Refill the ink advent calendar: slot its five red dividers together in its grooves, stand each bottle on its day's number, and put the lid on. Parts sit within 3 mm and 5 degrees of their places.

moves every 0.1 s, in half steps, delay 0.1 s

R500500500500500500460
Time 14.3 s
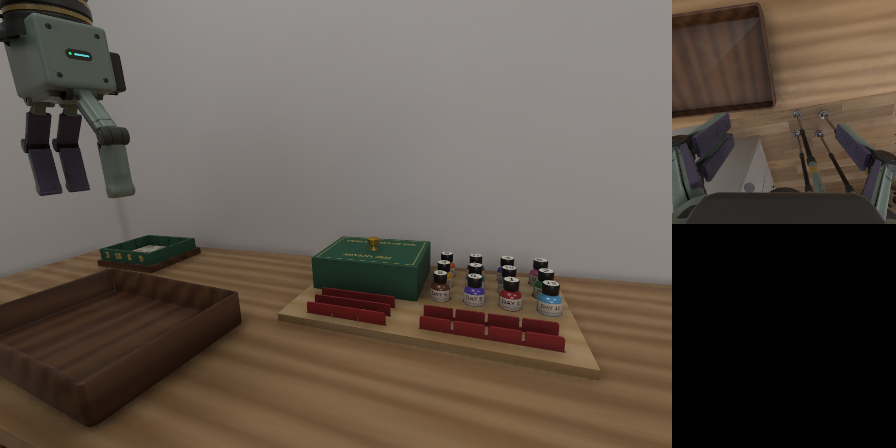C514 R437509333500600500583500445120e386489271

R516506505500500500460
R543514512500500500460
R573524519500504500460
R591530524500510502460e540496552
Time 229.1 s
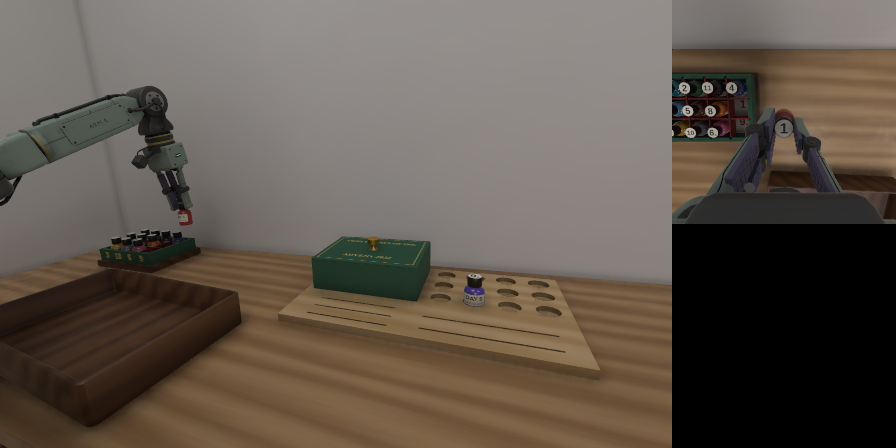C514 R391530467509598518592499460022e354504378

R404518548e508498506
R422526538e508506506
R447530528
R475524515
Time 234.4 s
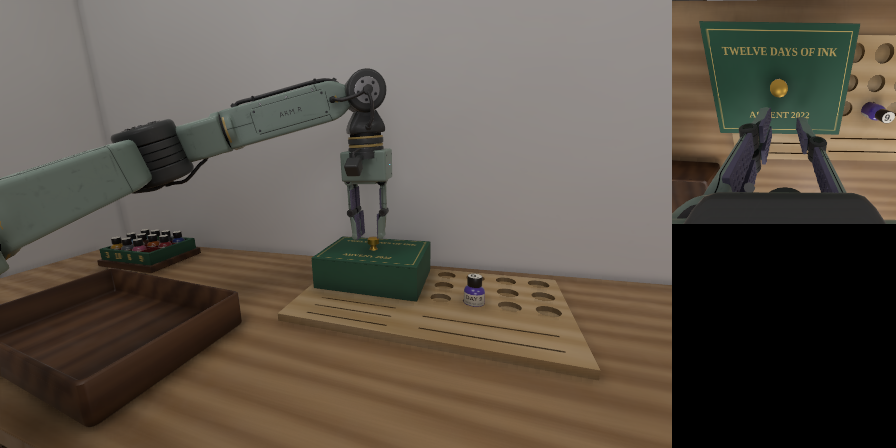C514 R518540403501600503592500460032e431499385

R603500449498500500500e604500455
R603500449498500500500e605502445
R603502449498500500500e607504433
R600510451498500500500e606506423
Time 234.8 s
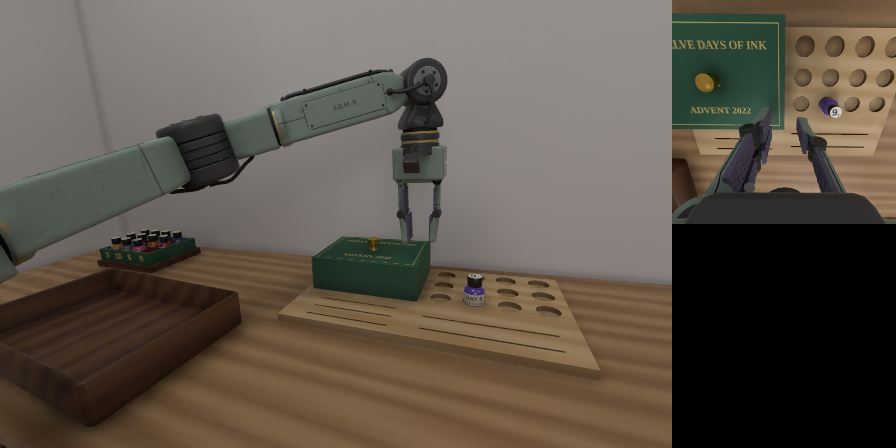C514 R540540392500600500592500460032e454499374

R594520454
R574534465
R545542478
R518534495
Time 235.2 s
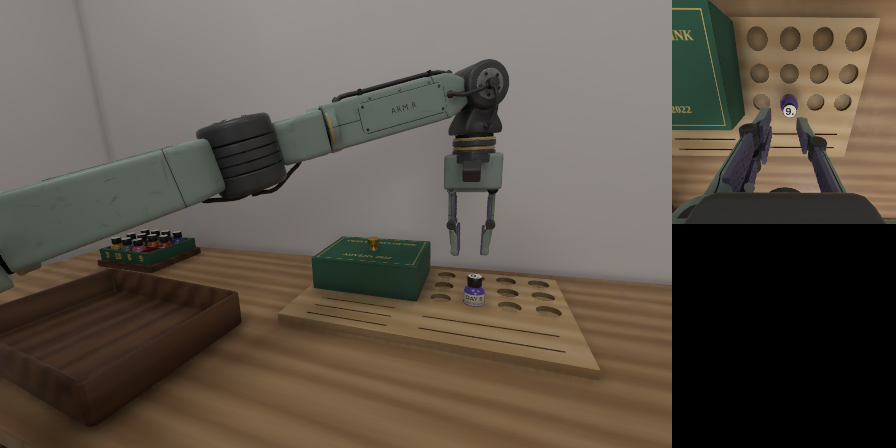C514 R555546384500600500592500460032e470503359

R506520500
hold
hold
hold
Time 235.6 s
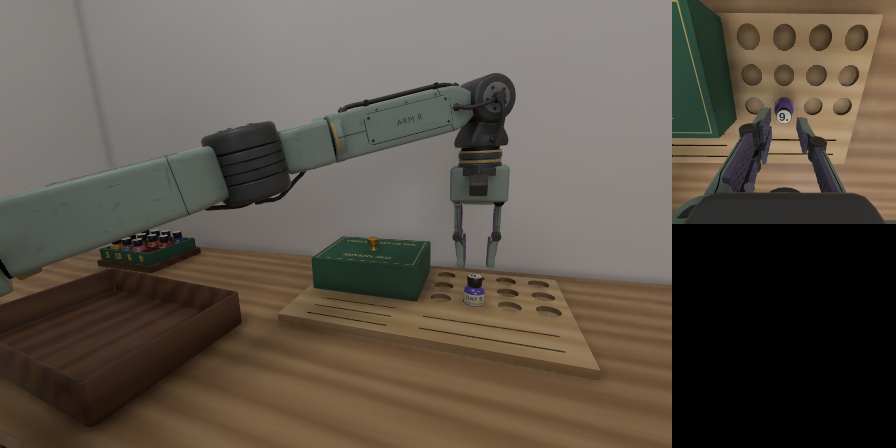C514 R556548384500600500592500460032e470504360

R500520500
R500536500
R500542502
R500534500
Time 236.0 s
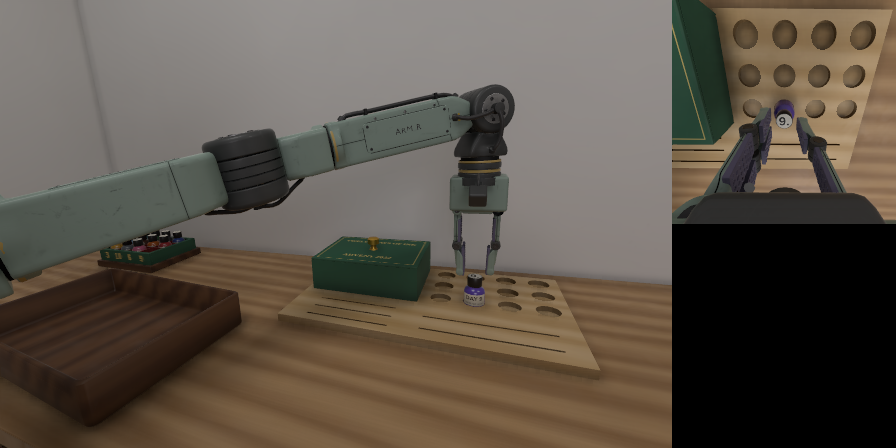C514 R556554384500600500592500460032e469507362

R500524498
R500514500
hold
hold
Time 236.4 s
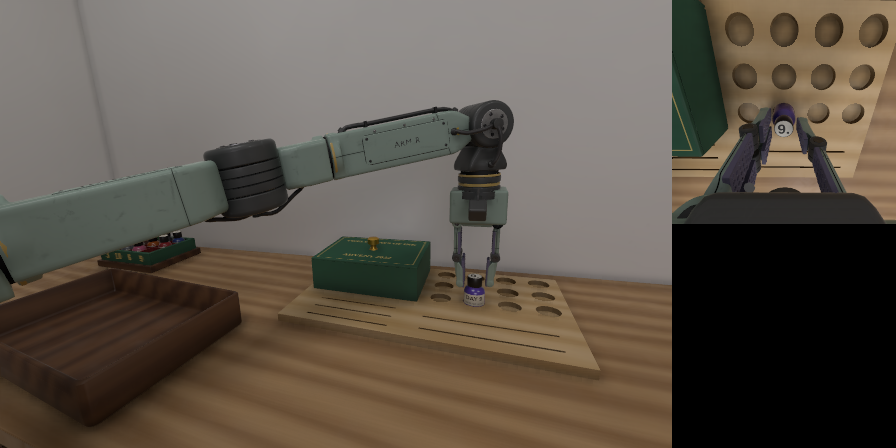C514 R556557384500600500592500460032e468509363

R500500500500500500481
hold
hold
hold
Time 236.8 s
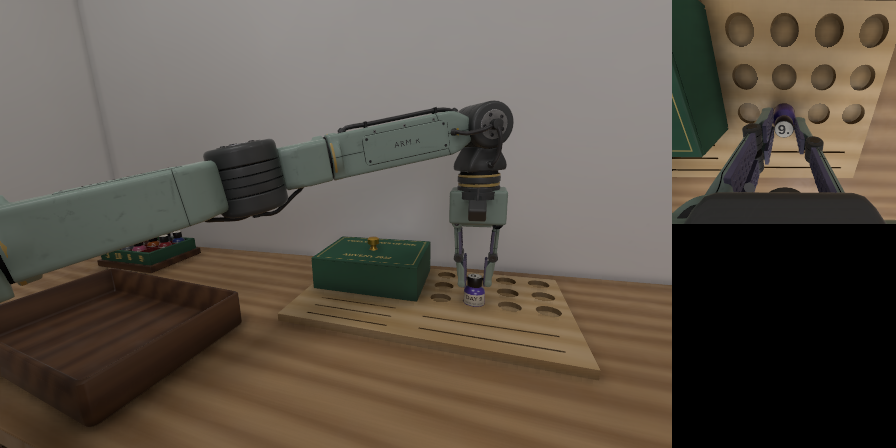C514 R556557384500600500592500460023e468509363

hold
hold
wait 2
R500478500
R498452500
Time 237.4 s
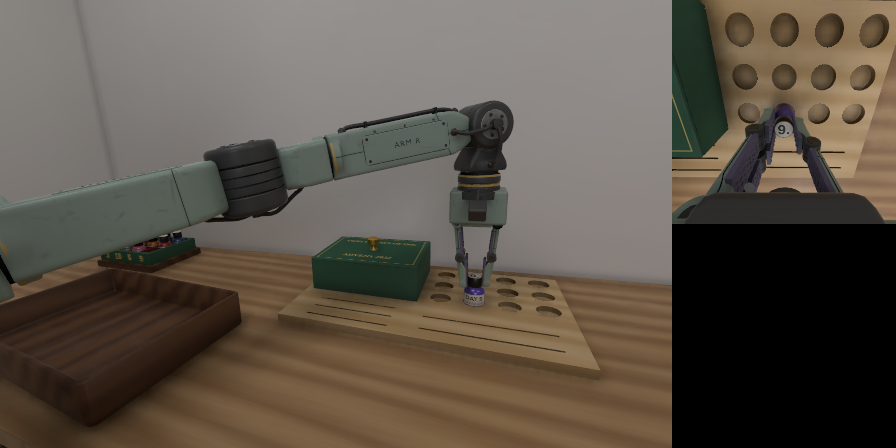C514 R556557384500600500592500460022e469508363

R490420504
R478404509e492446494
R449412522e459446528
R422436534
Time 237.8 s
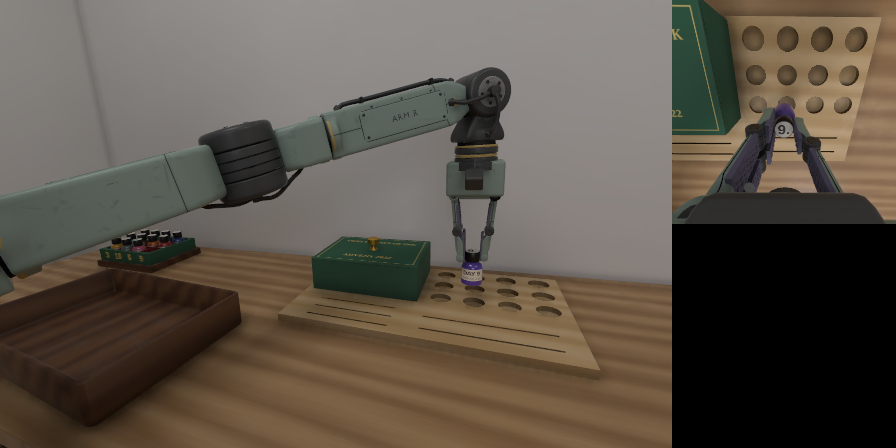C514 R553541385500600500592500460022e465499363

R402468543
R394490547
R390500547e391502571
R390500549e391498557
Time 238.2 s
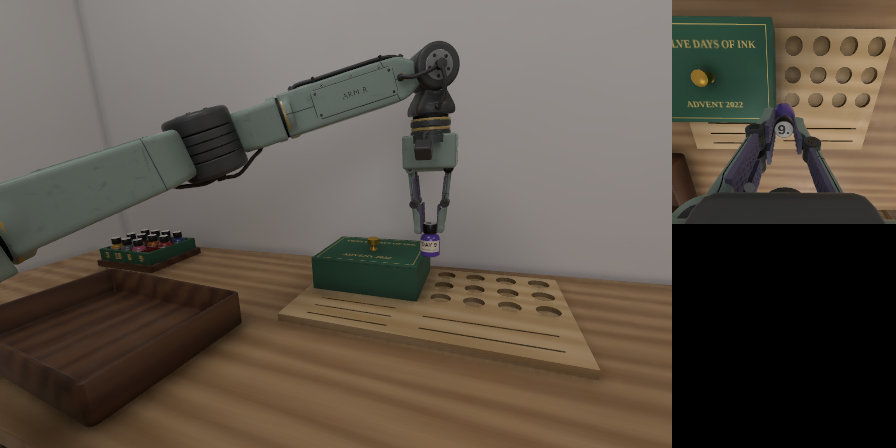C514 R533535394501600501592500460022e444497379

R388500549e394498547
R390502547e396500537
R390502547
R392500547
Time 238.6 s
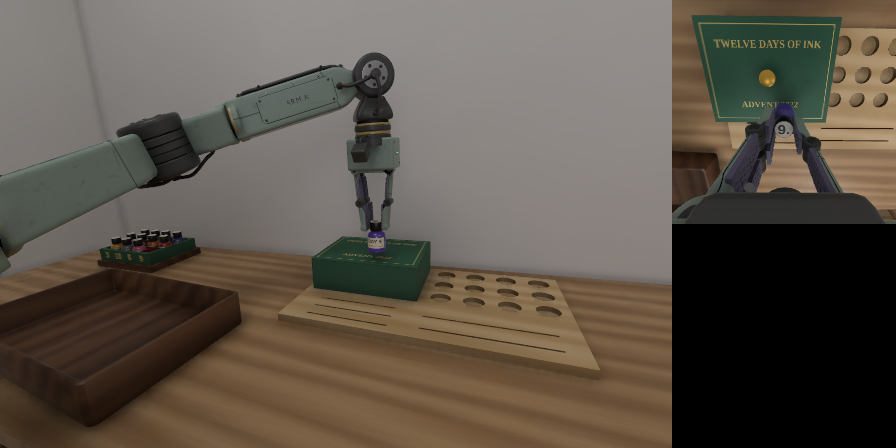C514 R510535404501600501592500460022e421497388

R390500547
R392500547e404486506
R392500547e404476498
R392498547e408482494
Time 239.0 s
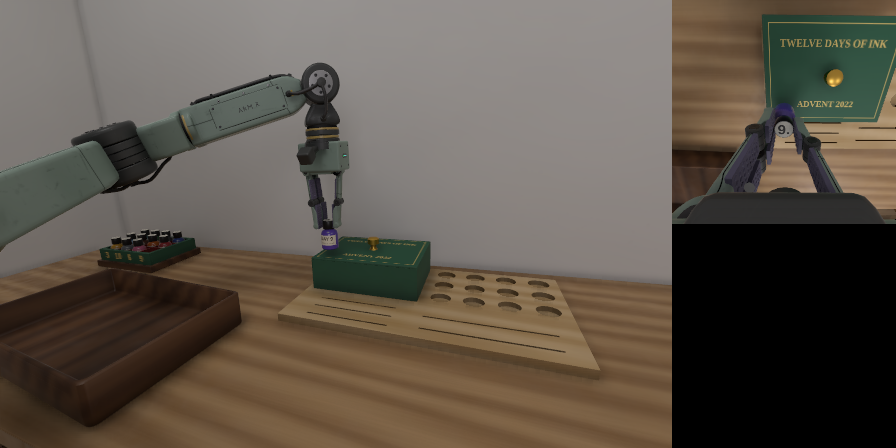C514 R488535414500600501592500460022e401496390

R392500547e416498494
R392500549e418504490
R394500547e424508488
R390500547500498502500e427506485
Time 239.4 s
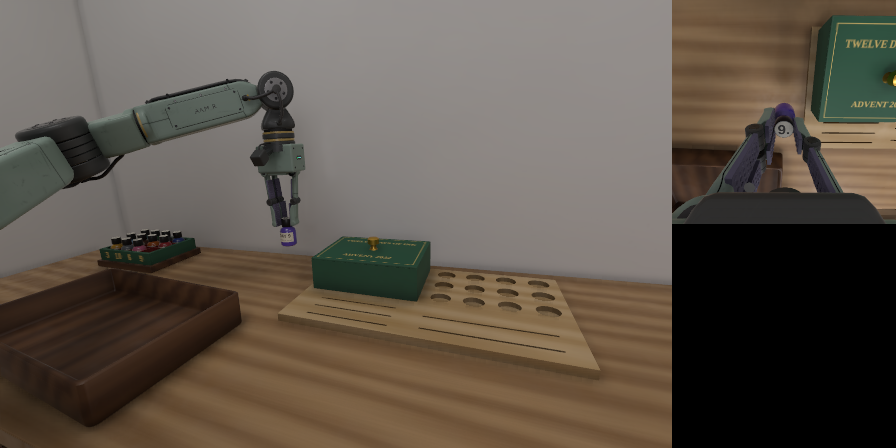C514 R465535423500600500591500460022e383496388

R392500547e433506483
R392500547e435506481
R392500547e439506479
R394500545e443492473
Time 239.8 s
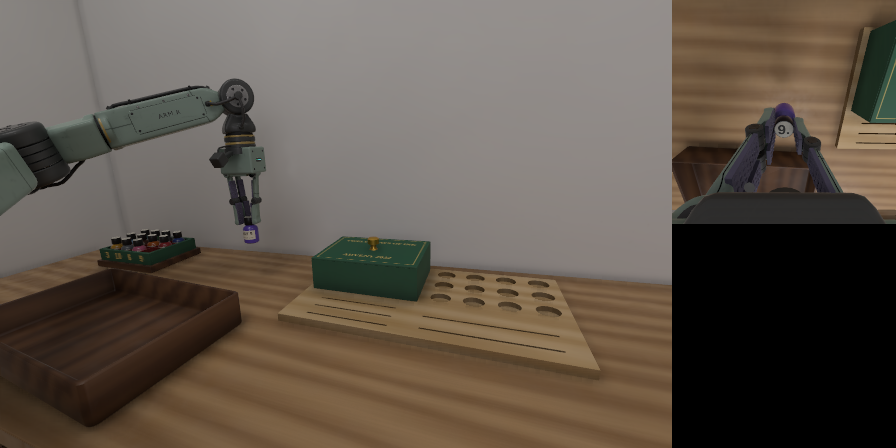C514 R443535433500600500592500460022e369497384

R392500547e449480470
R392498547e457486474
R392500549e461498478
R390500549e467504482
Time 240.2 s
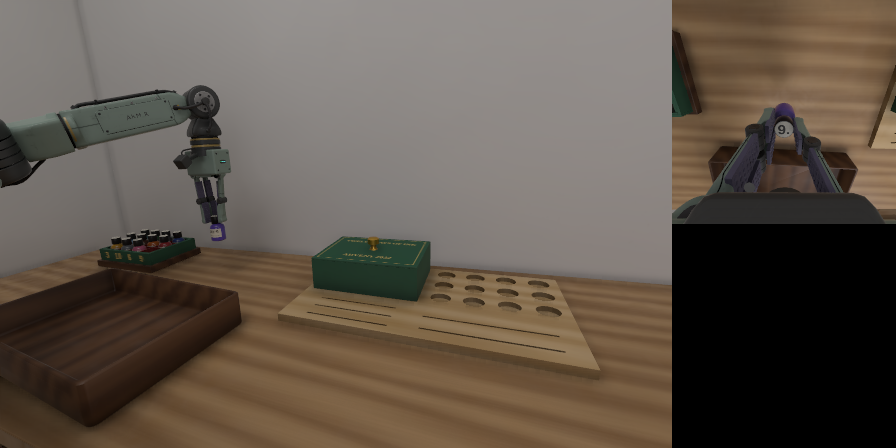C514 R421535443500600500592500460022e360495379

R392500547e475504487
R394500545e480504489
R392500547e486504493
R394500547e492506496
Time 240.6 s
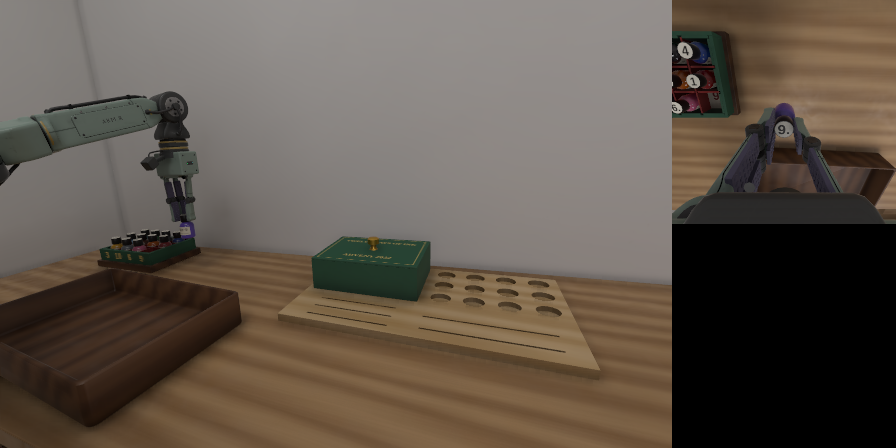C514 R398535453500600500592500460022e355497377

R394502545e500504502
R396504545e508504506
R414506538e514504511
R439506529e514504509
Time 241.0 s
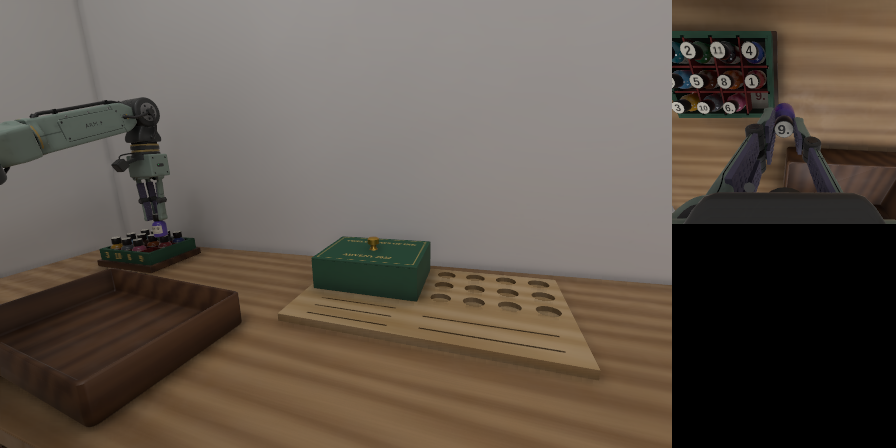C514 R376535462501600499592499460022e357498378

R463506518
R482506509
R496504504
hold
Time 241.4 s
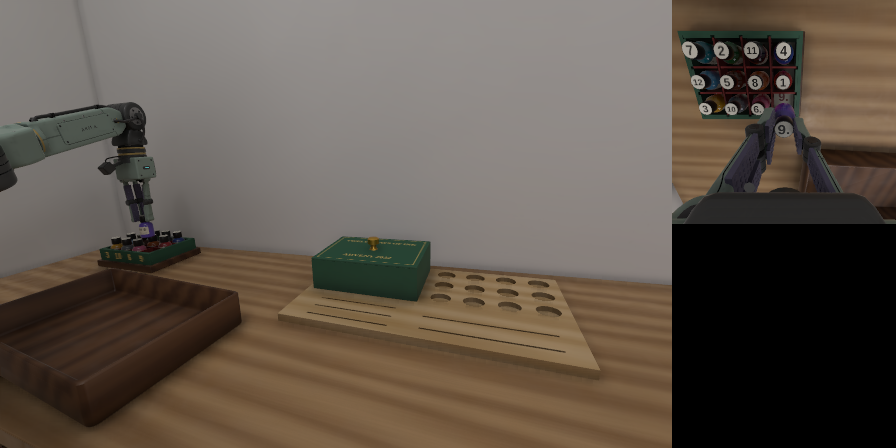C514 R369537465500600500592500460022e358498379

hold
hold
R500524500
R500548500
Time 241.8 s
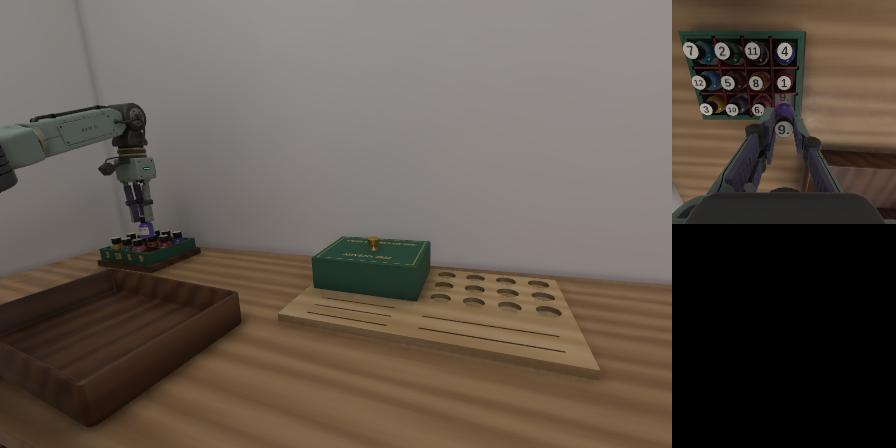C514 R370538466500600500592500460022e357499379

R500568500
R500570500
R500556498e484526497
R500532500e492510498
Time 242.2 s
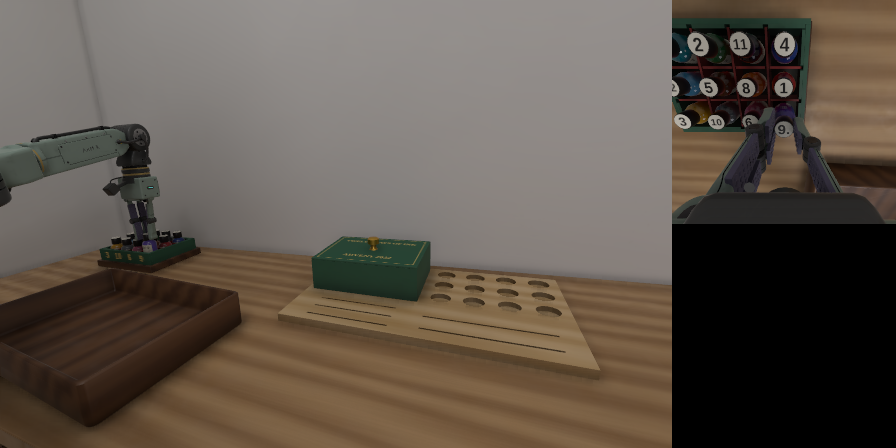C514 R369552465500600500592500460022e353506378

R500514500
R500508500500500500510
hold
hold
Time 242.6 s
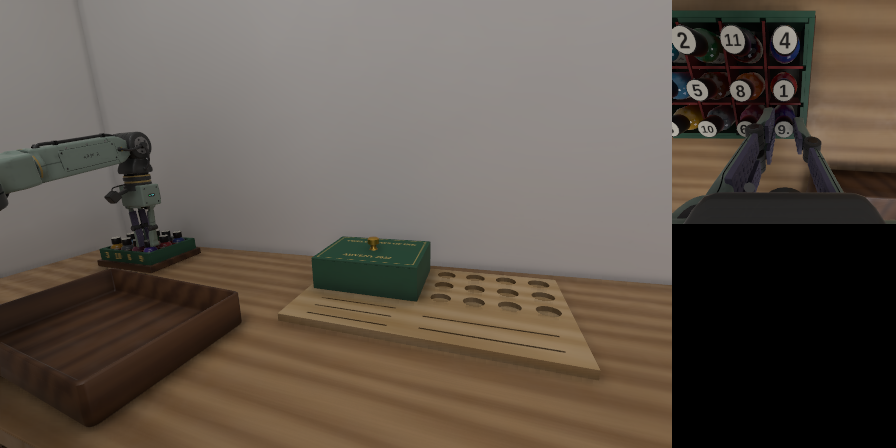C514 R369554466500600500592500461028e353507378

hold
hold
hold
R502472500500500500504
R506442498
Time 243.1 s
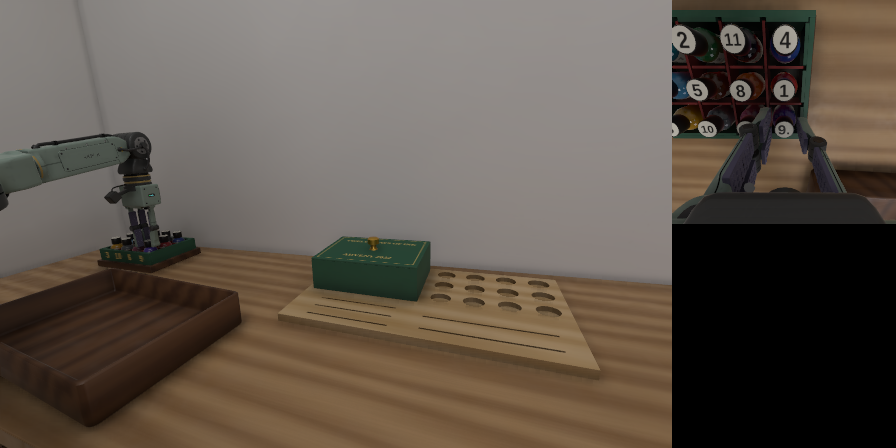C514 R369552465500600500592500461033e353506378

R526418491
R549418482e516456499
R579442474500506500500e510464496
R600472469500512500500e506482498
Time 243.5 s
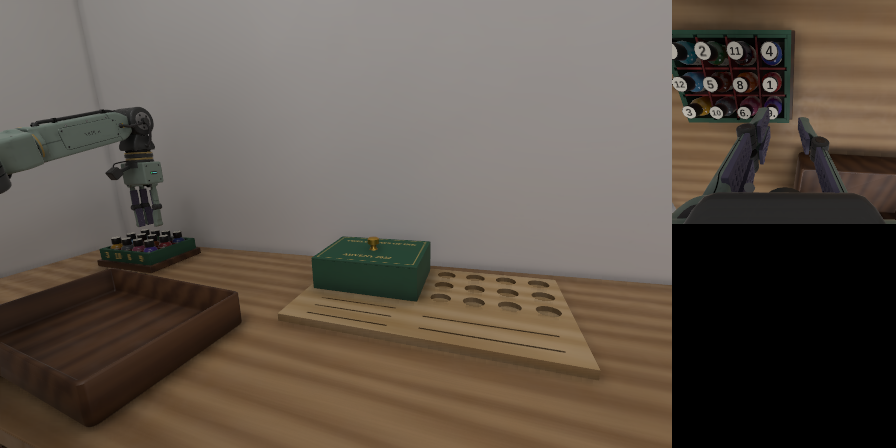C514 R379537462500600501591501459036e356498378

R610494465498524500500e508498502
R610500463498534498500e512500507
R610502463498540498500e518500511
R612500463500540500500e523500513
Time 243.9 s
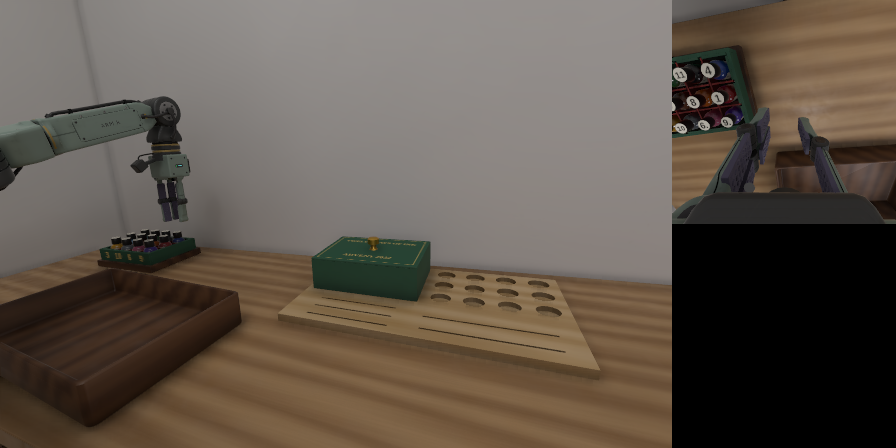C514 R401536455500600500581500441036e358497379

R612500463500540500500e531500517
R610500463498540498500e535502518
R608500465498540498500e541500520
R610500465500540500500e547500522
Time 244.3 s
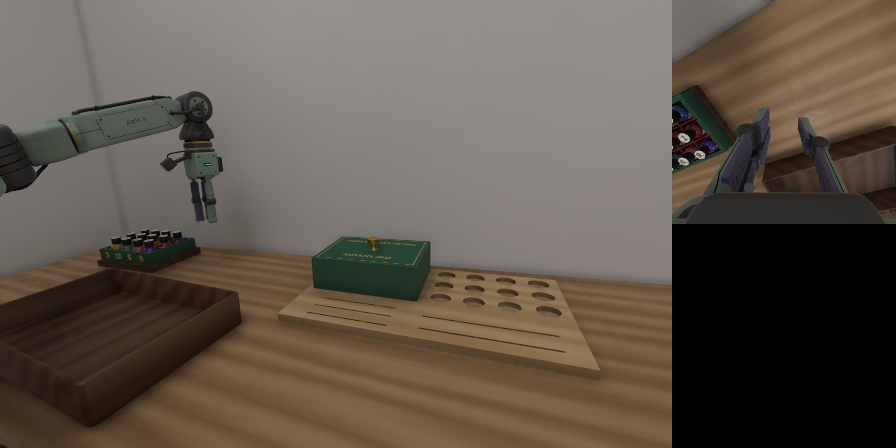C514 R424536447500600500560500420036e366497382

R610500463500540500500e553498523
R608500463500540500500e555500521
R610502463500542498500e561502521
R608500465500540498500e563502519
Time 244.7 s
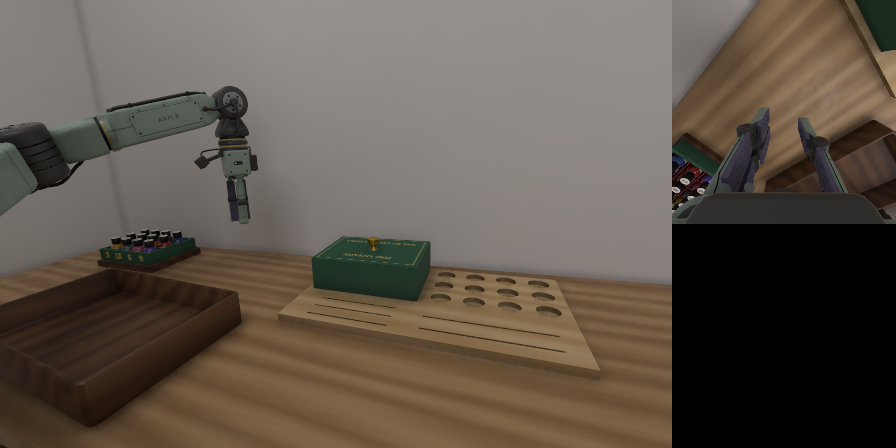C514 R447536439499600501535501406036e377497387

R610500465498540500500e573502517
R612500463500540500500e577500516
R612502463500540500500e582500512
R608500463500540498500e580500508
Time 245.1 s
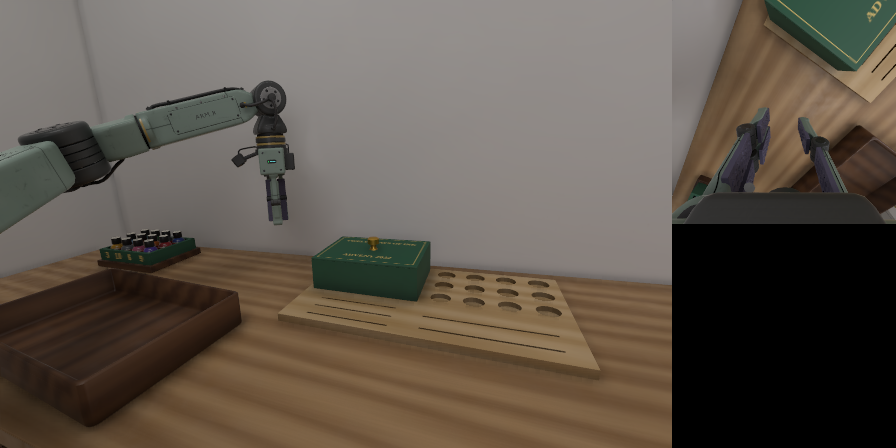C514 R470536432499600500507500400036e393497390

R608500465500540498500e586502504
R608500465500538500500e588502498
R612500463500540500500e598504495
R608502463500538498500e597502491
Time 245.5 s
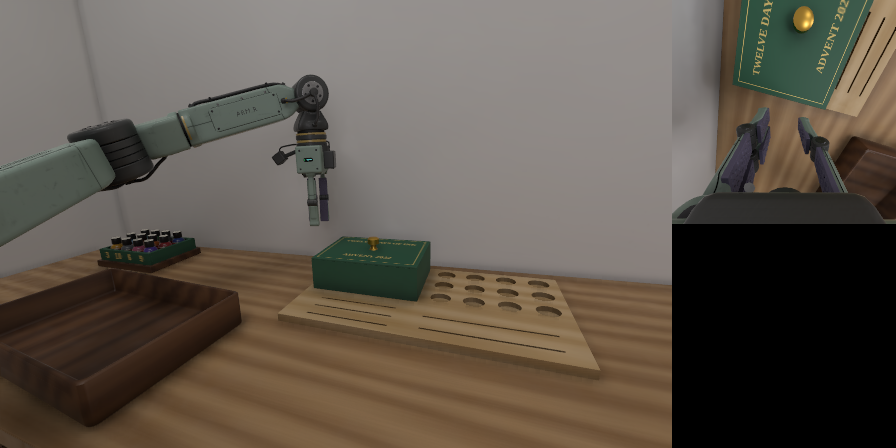C514 R492536424499600499478499402036e413497390

R602504467502534498500e589502484
R596504468502526498500e585502480
R571506475502514500500e567502481
R549506484e545500484
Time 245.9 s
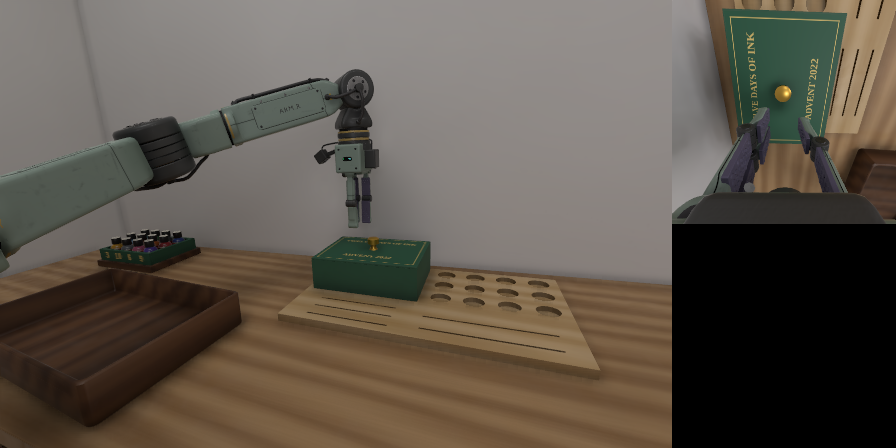C514 R512537418499600500460500408036e430498386

R526504493500500498500
R514502497500500498500
R506504498
R504504498
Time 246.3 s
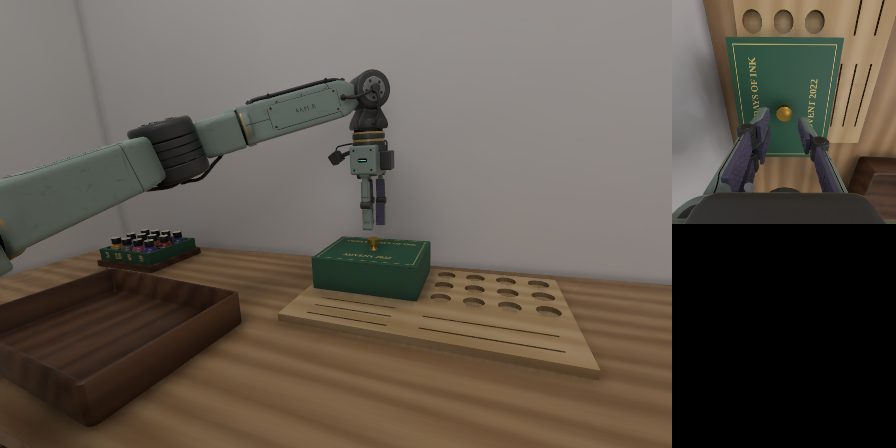C514 R515538417500600500459500409036e434498384

hold
hold
hold
R502520500
R502538498
